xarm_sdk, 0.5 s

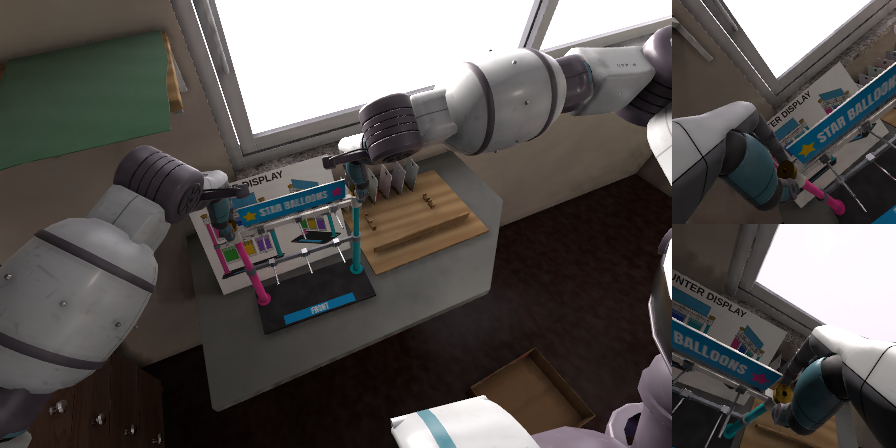R 653 151 341, 0 -1 -100, 100 4 0, 13, tips 20 34 153, 24 81 155, 8 54 88. L 617 433 343, -1 0 -100, -100 1 1, 13, tips 23 -33 153, 23 -80 155, 8 -54 87. Base. Camera 132 279 865, 63 -9 -77, -21 -98 -5
right.set_servo_cartesian([653.4, 151.2, 340.7, -179.9, 0.3, 92.6])
right.set_gripper_position(90)
right.move_thumb(19.6, 34.3, 152.9)
right.move_index(23.9, 80.5, 154.5)
right.move_middle(8.4, 54.0, 88.1)
left.set_servo_cartesian([617.3, 433.0, 342.6, 179.7, -0.1, -90.3])
left.set_gripper_position(95)
left.move_thumb(23.5, -33.3, 153.4)
left.move_index(23.1, -79.9, 154.6)
left.move_middle(8.4, -54.1, 86.5)
base.move(0.0, 0.0, 0.0)

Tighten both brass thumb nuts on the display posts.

right.set_servo_cartesian([654.7, 152.2, 340.8, -179.6, 0.4, 141.0])
right.set_gripper_position(95)
right.move_thumb(20.4, 34.0, 152.1)
right.move_index(22.9, 81.5, 154.5)
right.move_middle(8.4, 54.1, 88.6)
left.set_servo_cartesian([615.7, 430.4, 342.8, 180.0, 0.3, -41.8])
left.set_gripper_position(110)
left.move_thumb(23.5, -32.1, 152.4)
left.move_index(23.1, -81.7, 153.6)
left.move_middle(8.4, -54.2, 86.3)
